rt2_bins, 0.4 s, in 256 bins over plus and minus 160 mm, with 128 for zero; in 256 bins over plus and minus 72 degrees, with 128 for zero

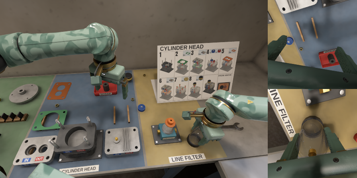R 429 -149 59, 0 -1 -100, 91 40 -1, 54. L 421 223 203, 0 0 -100, 6 100 0, 110. Base. Head 19 47. Camera 125 26 584, 65 22 -73, 33 -95 0

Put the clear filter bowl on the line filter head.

0 127 128 144 128 128 147 153 128 128 128 128 128 128 0 128 128 128 128 128
